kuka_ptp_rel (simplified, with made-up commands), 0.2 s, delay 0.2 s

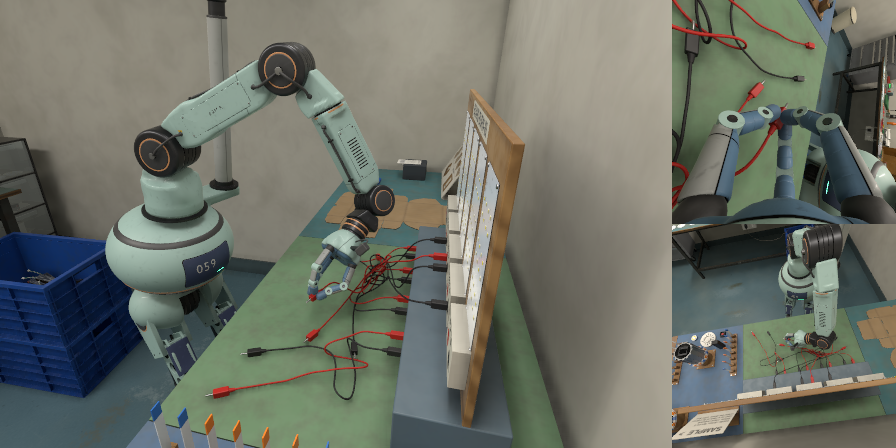R joints -22 48 98 132 -70 37, 424 6 89, -12 -78 -62, -90 -18 40, 4, tips 0 -13 146, 3 2 142, -11 8 146. Torso joints 283. Base. Camera 860 -543 556, -52 75 -40, 82 57 -1

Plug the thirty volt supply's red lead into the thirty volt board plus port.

PTP_REL {A1 -0.83, A2 -2.12, A3 2.93, A4 -6.86, A5 2.27, A6 -0.97}
GRIP(0.0)
